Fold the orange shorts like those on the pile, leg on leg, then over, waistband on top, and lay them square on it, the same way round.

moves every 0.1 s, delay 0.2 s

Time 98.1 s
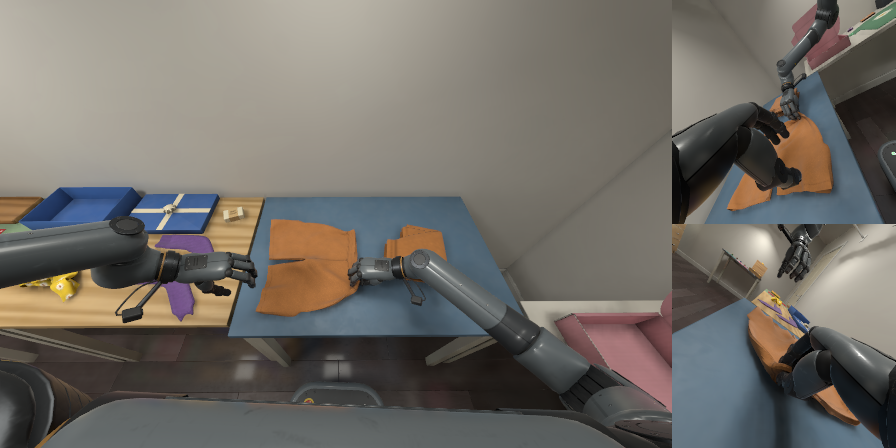C550 R514662326458591507411458514000t517544621i524556625m506555624r487548621e600604250 L439627306527596504408527471050t517486624i527420625m506420625r484420621e375527244 E502550

L503516490494506506500
L504518489494506506500e499510514
L507519489494506506500e498514512
L509520488494506505500e498517512
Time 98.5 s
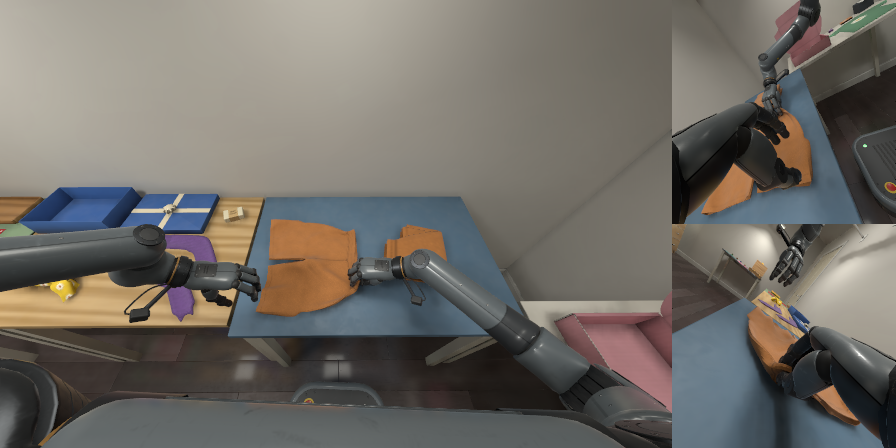C550 R514662326458591507411458514000t517544621i524556625m506555624r487548621e600604250 L440635302518598493404516477050t517486624i527420625m506420625r484420621e374529250 E502550

L511519489495506505500e498519511
L514518490496505504500e498520509
L517517491497503503500e498524506
L519516493498502502500e498528503
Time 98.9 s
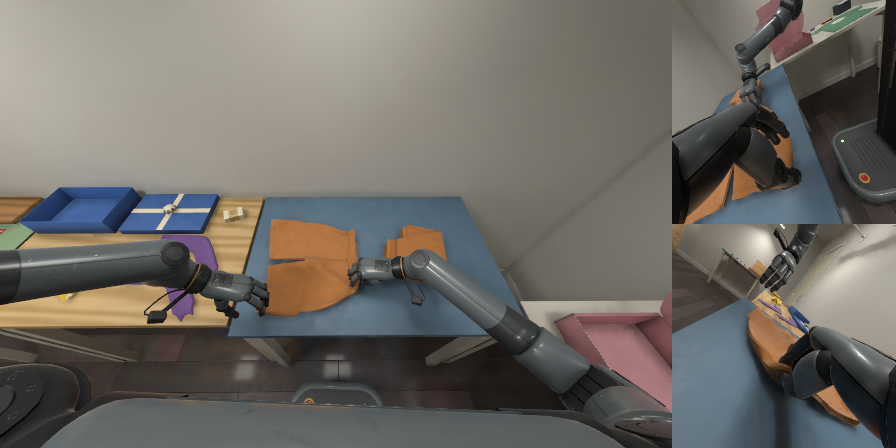C550 R514662326458591507411458514000t517544621i524556625m506555624r487548621e600604250 L445643296510598484402508485050t517486624i527420625m506420625r484420621e374538255 E502550

L520514494498500502500e498528501
Re499500500 L521511496499498501500e499529497
L521509499501496500500e499531491
L520507501501493499500e499531486
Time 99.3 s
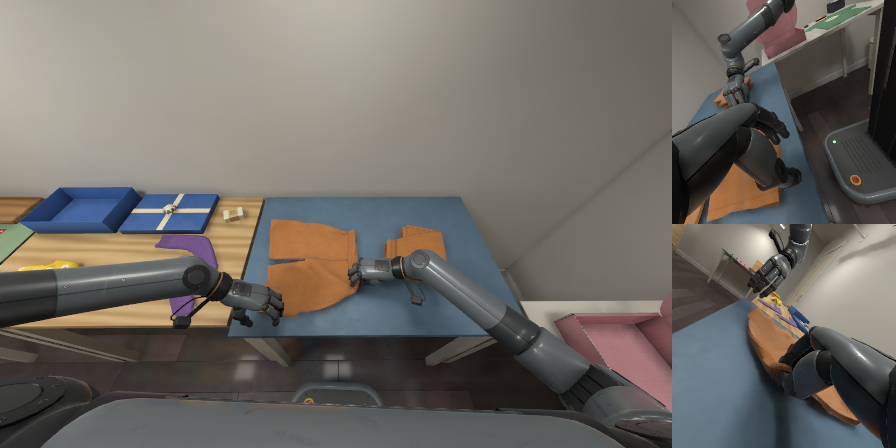C550 R514662326458591507411458514000t517544621i524556625m506555624r487548621e600604250 L453650294507598480401504485050t517486624i527420625m506420625r484420621e373551255 E502550

L518503503502491499500e500529483
L514501506502489499500e500527479
L509500508503487498500e501525474
L504498509503486499500e502522472
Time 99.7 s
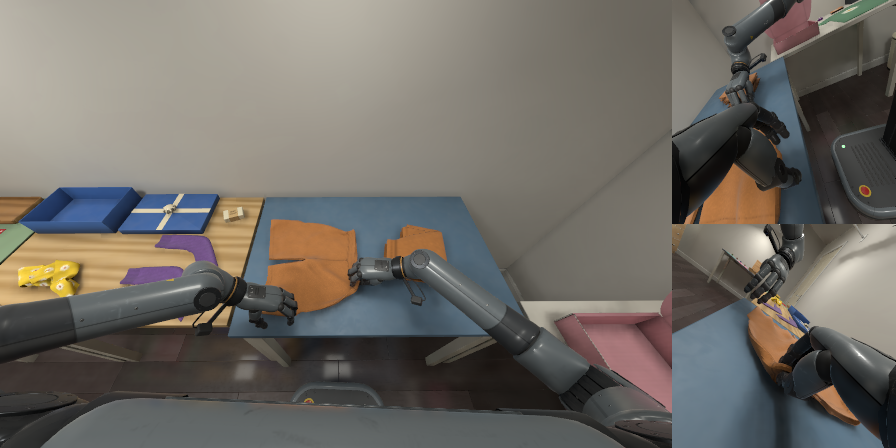C550 R514661326458591506411458514000t517544621i524556625m506555624r487548621e600604250 L461651296512598484405506470050t517486624i527420625m506420625r484420621e373563248 E502550

L499497510503485500500e503520470
L495497511503484500500e504517470
L490496511503484500500e505514470
L485496511502484501500e505511470
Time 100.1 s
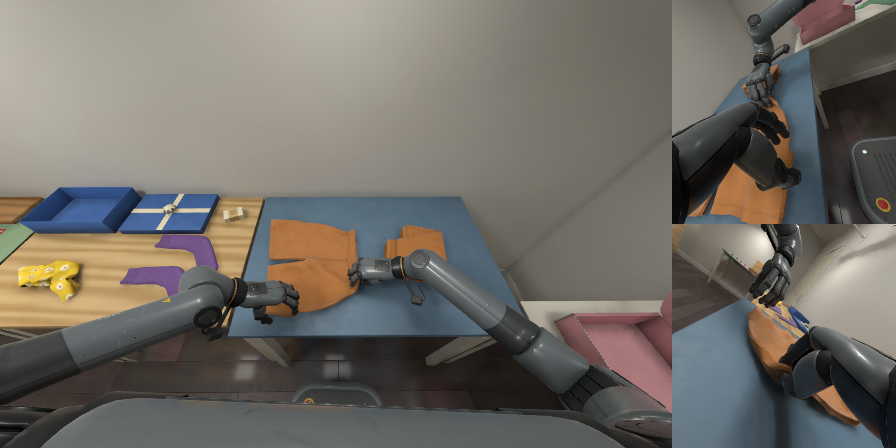C550 R514662326458591507411458514000t517544621i524556625m506555624r487548621e600604250 L461650300515598490413508452050t517486624i527420625m506420625r484420621e374572236 E502550

L482496509502485501500e506509471
L481497508502486502500
L481497506502487502500
L482497505502488502500
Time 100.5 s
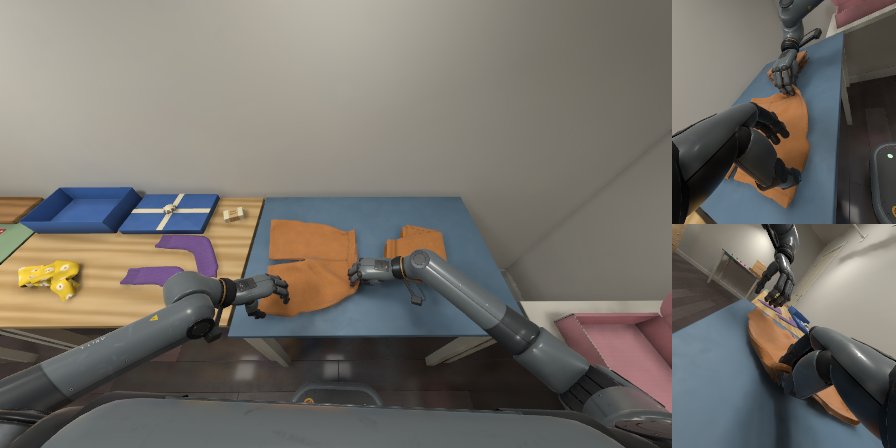C550 R514662326458591506411458514000t517544621i524556625m506555624r487548621e600604250 L454649304515599496426509433050t517486624i527420625m506420625r484420621e376576224 E502550

L483497503502490502500
L486498502501492502500
L489499501501494501500
L493499501501496501500
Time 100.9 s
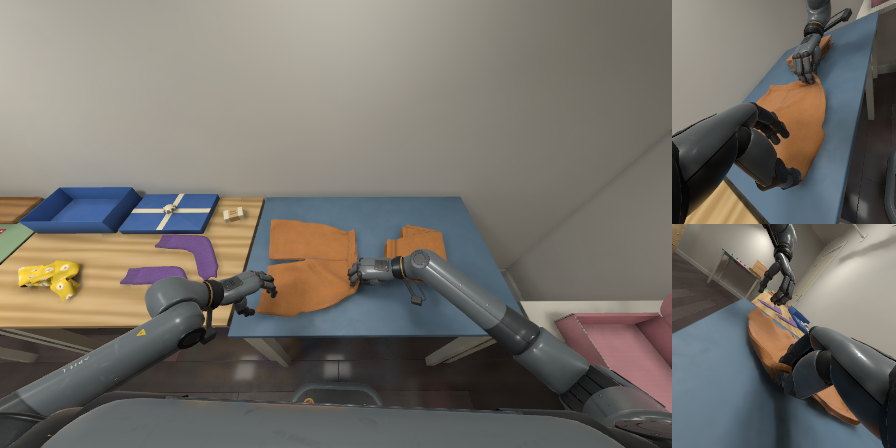C550 R514662326458591507411458514000t517544621i524556625m506555624r487548621e600604250 L446647306513599501437509423050t517486624i527420625m506420625r484420621e378576216 E502550

L497499501
hold
hold
L500507500
L501515500
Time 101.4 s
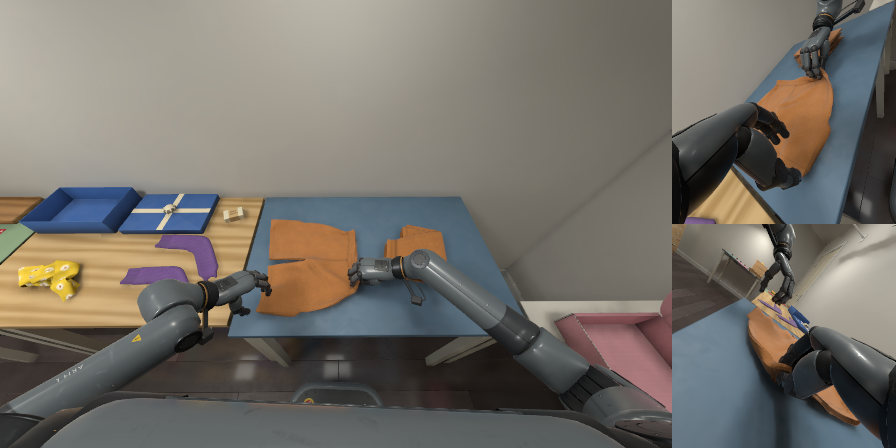C550 R514662326458591507411458514000t517544621i524556625m506555624r487548621e600604250 L444647306512599502440509421050t517486624i527420625m506420625r484420621e379576214 E502550

L501519500
L502520500
L501520500
L501516501
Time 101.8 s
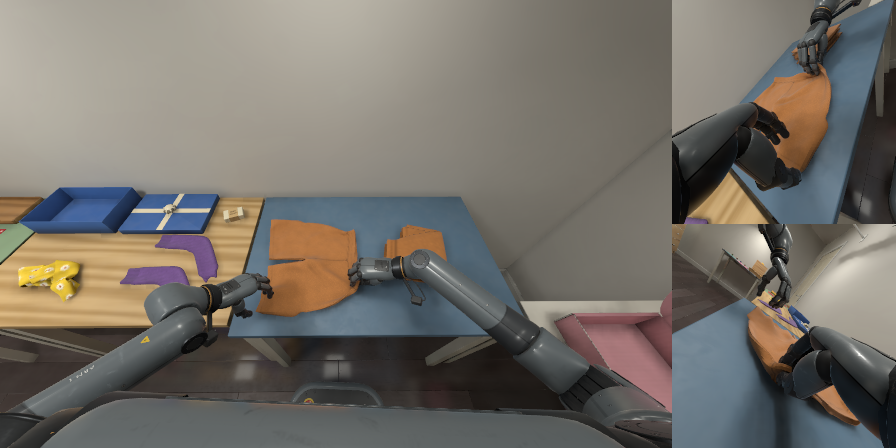C550 R514662326458591507411458514000t517544621i524556625m506555624r487548621e600604250 L444653306512599502440509421050t517486624i527420625m506420625r484420621e381581214 E502550

L501509500
hold
L500500500
L500500500
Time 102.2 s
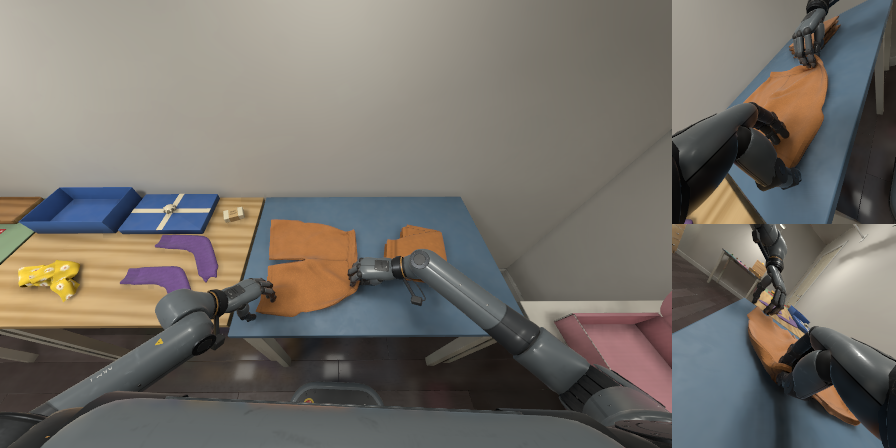C550 R514662326458591507411458514000t517544621i524556625m506555624r487548621e600604249 L445659306512599502440509421050t517486624i527420625m506420625r484420621e382584214 E502550

hold
L500502500
L500504500
L500505500
L500505500
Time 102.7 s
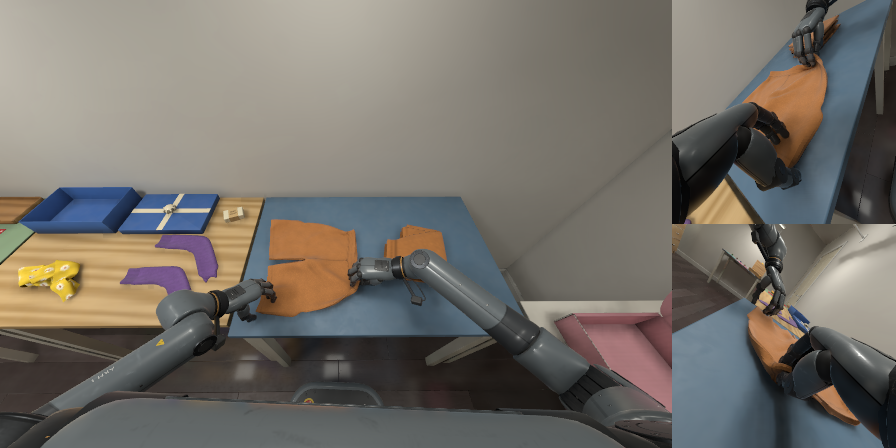C550 R514662326458591507411458514000t517544621i524556625m506555624r487548621e600604250 L445660306512599502440509421050t517486624i527420625m506420625r484420621e383584214 E502550

L500505500
L500505500
L500505500
L500505500
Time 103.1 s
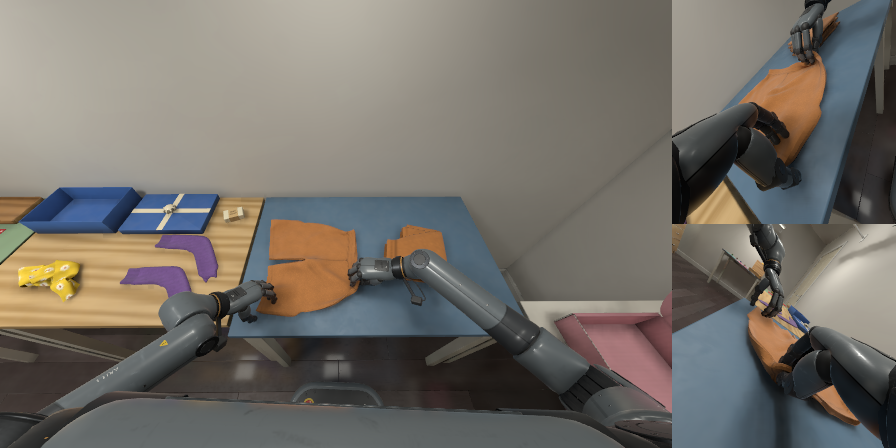C550 R514662326458591507411458514000t517544621i524556625m506555624r487548621e600604250 L445662306512599502440509421050t517486624i527420625m506420625r484420621e383585214 E502550

L500505500499499501500
R500500500 L500500500500500500500
hold
L499500500500500500500
